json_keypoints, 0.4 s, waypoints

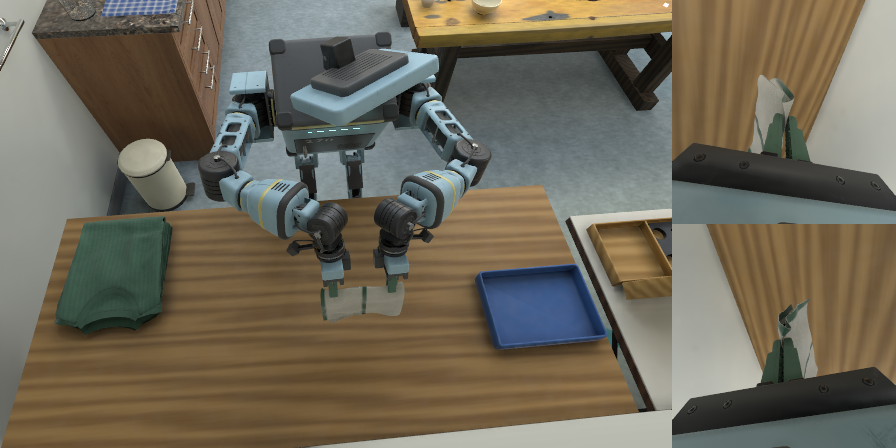R 656 -67 256, 40 1 -92, -92 0 -40, 3. L 658 78 255, 40 0 -92, 92 0 40, 7. Base. Camera 981 -105 1172, -49 6 -87, 12 99 1
{"right": {"points": [607.3, -68.7, 365.8, 666.1, -67.2, 260.6, 645.3, -67.3, 251.4]}, "left": {"points": [610.0, 77.4, 365.1, 670.6, 77.5, 260.6, 646.2, 77.6, 249.9]}, "base": [0.0, 0.0, 0.000]}

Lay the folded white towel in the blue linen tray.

{"right": {"points": [607.7, -68.1, 365.7, 668.0, -66.7, 261.2, 644.1, -66.7, 250.7]}, "left": {"points": [610.3, 78.1, 364.9, 670.7, 78.0, 260.3, 646.8, 78.2, 249.8]}, "base": [3.6, 46.7, 0.002]}
